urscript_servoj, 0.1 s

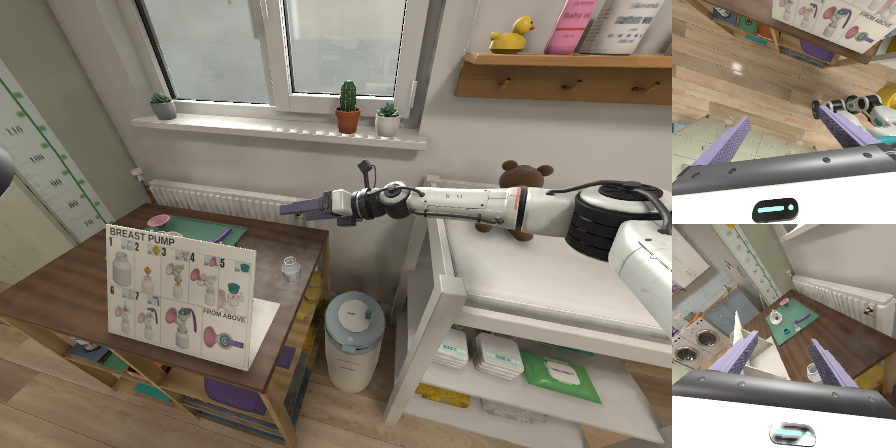R joints 86 39 -102 80 -29 14 -25, 669 -43 281, 53 76 -36, 48 -63 -62, 95. L joints 111 -11 81 103 67 97 85, 329 501 381, 0 0 -100, 0 -100 0, 128. Torso joints 365. Base. Head -13 38. Camera 154 -20 637, 77 -18 -61, -23 -97 0
servoj([1.4940, 0.6720, -1.7866, 1.3982, -0.4981, 0.2369, -0.4352]) # right
rq_move(66) # right
servoj([1.9377, -0.1847, 1.4130, 1.7891, 1.1664, 1.7004, 1.4814]) # left
rq_move(0) # left
set_torso([0.365])
set_base([0.000, 0.000, 0.0000])
set_head([-0.2340, 0.6592])

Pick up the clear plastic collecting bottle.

servoj([1.5218, 0.5367, -1.9708, 1.3935, -0.4799, -0.0992, -0.3310]) # right
